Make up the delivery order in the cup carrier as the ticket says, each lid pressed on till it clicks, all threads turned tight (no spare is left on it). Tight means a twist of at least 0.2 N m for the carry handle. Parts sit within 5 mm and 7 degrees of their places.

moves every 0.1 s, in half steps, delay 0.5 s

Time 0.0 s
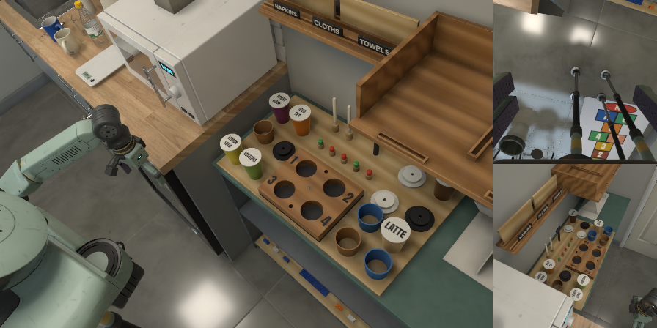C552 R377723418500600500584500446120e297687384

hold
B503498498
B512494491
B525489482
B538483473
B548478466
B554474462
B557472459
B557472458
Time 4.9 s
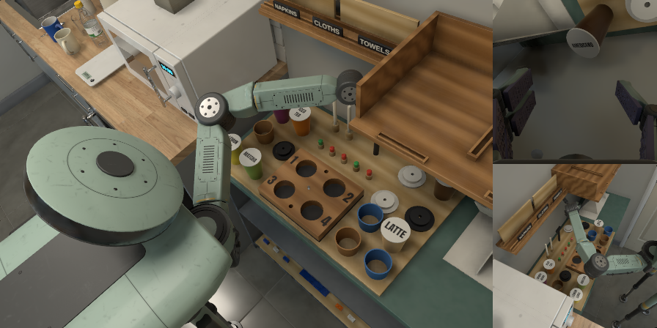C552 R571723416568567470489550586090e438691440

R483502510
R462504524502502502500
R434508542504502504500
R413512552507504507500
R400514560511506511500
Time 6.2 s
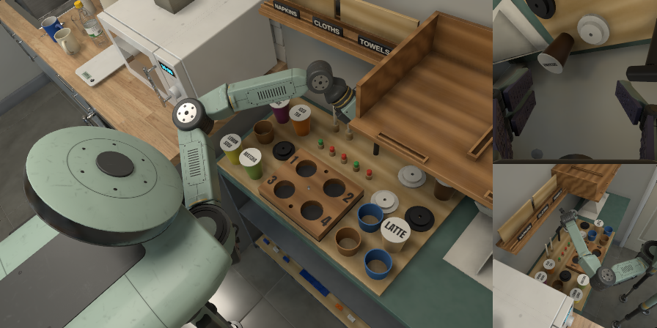C552 R546727433561575474488540591090e420693440

R400520560514512521500
R400518560515512523500
R398520560515514523500e470486481
R400520562515514523500
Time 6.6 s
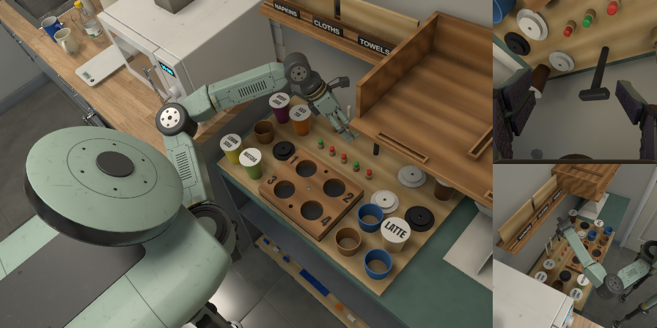C552 R526730445549585479491529595090e409693437

R400520562515512523500
R398520562513514523500
R396522560513514525500
R398524560513514525500
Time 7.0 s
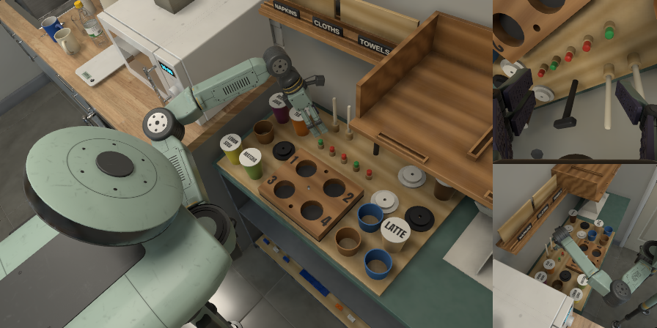C552 R504734458535592485496518598090e400692434

R402526559513512525500
R419528547508510521500
R442528535506508515500
R470526519
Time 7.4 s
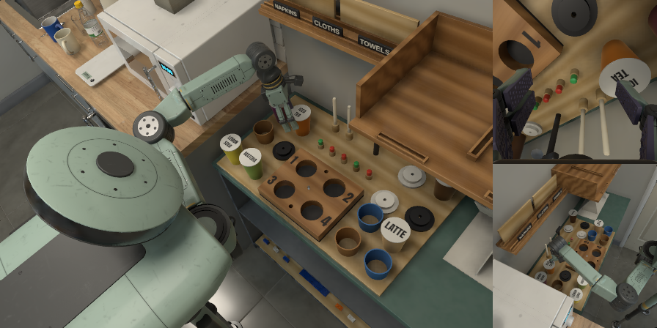C552 R484738470520598492504508600090e394690430

R489522507502502504500
hold
R500504500
hold
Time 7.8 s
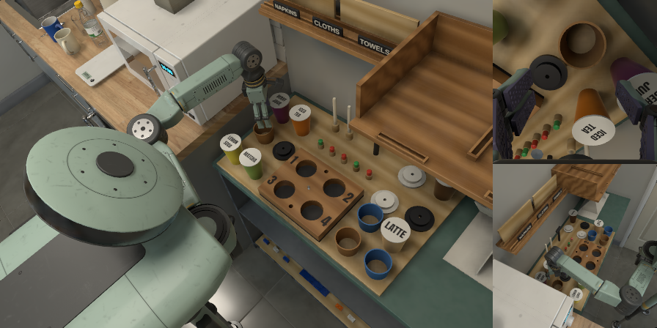C552 R464744482504600498512501599090e390690428

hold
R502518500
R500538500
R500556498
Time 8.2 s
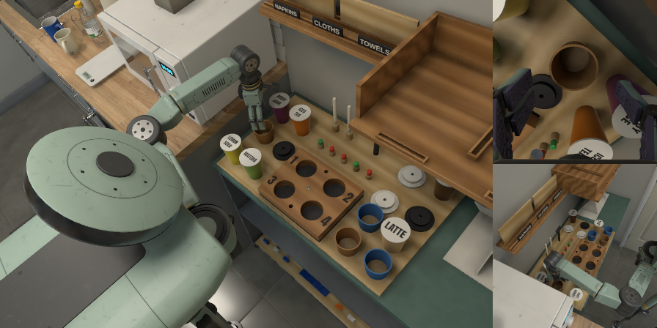C552 R461748484500600500514500599090e390692428

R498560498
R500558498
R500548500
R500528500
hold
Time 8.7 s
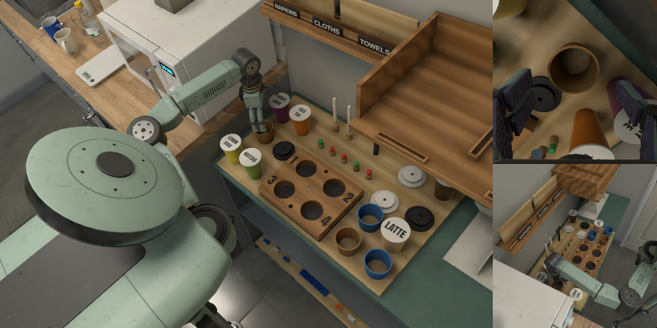C552 R461752484500600500514500599090e389693429

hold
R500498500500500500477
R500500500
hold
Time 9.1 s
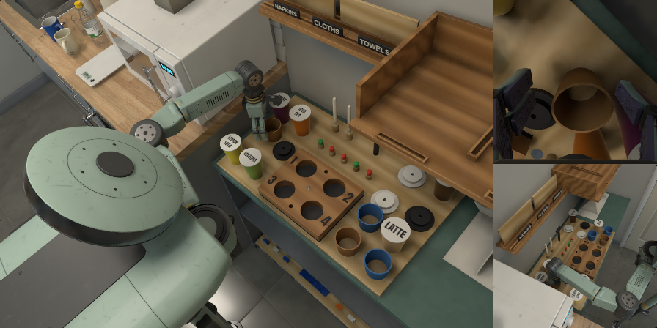C552 R461763484500600500514500599090e388698430

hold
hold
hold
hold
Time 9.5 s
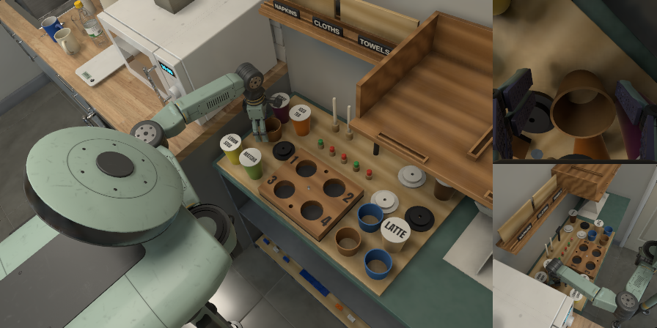C552 R460764484500600500514500599090e388699430

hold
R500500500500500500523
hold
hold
